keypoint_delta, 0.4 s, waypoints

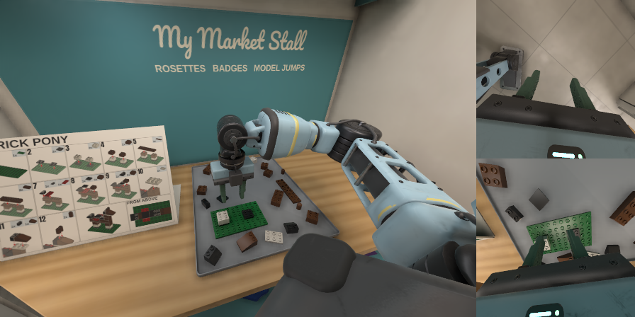R -16 350 358, 0 100 1, 96 0 29, 45. L -92 1025 -413, 23 95 -22, -71 0 -70, 60. Base. Head -45 31. Camera 1285, 0 52 86, 100 0 0

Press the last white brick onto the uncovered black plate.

R597497627503501499503500500 L500500500 B500500500
